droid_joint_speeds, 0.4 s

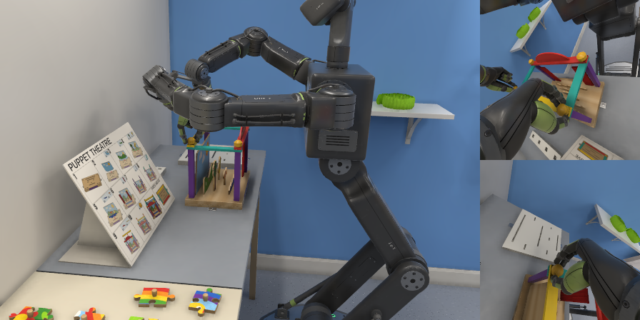R joints 118 31 -123 96 101 -107 161, 459 -254 1026, 0 0 -100, -28 -96 0, 23, tips 15 27 124, 24 65 125, 6 66 125, -10 43 56, -22 42 51. L joints 89 19 -82 71 124 -90 -78, 460 18 1027, -1 0 -100, 69 73 -1, 24, tips 15 -27 124, 24 -65 125, 6 -66 126, -11 -43 56, -22 -42 51. Torso joints 428. Base. Camera 166 1315 1413, 10 -94 -32, -99 -11 2

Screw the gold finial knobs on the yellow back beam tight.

[0.17, 0.23, -0.05, 0.58, -0.57, 0.34, -0.78, 0.62, 0.001, -0.013, 0.000, 0.000, 0.013, 0.000, 0.000, 0.010, 0.000, 0.000, -0.003, 0.013, 0.001, -0.005, 0.014, 0.02, 0.40, -0.05, 0.65, -0.27, 0.79, 1.21, 0.61, 0.000, 0.010, 0.000, 0.000, -0.014, 0.000, 0.000, -0.016, 0.000, 0.001, 0.005, 0.018, 0.001, 0.004, 0.011, 0.000, 0.000, 0.000, 0.000]
